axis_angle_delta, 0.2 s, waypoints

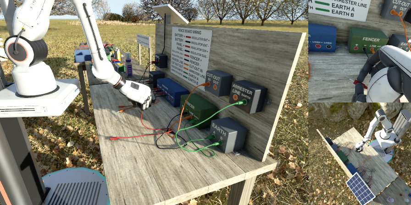R 528 67 68, 13 35 -93, 98 -19 7, 0, tips 24 53 154, 27 78 157, 9 64 88, -14 61 79, -31 59 72. Base. Camera 520 -806 495, 6 91 -42, 100 -7 0

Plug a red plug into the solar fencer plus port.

position: 1.9 0.2 -0.4; rotation: -0.03 -0.08 -1.00 9.1; thumb: 0.5 2.4 -1.4; index: 0.4 -2.3 -1.5; middle: 0.0 0.0 -0.1; ring: 0.0 0.0 -0.1; little: 0.0 0.0 0.0
base: 0.0 0.0 0.0
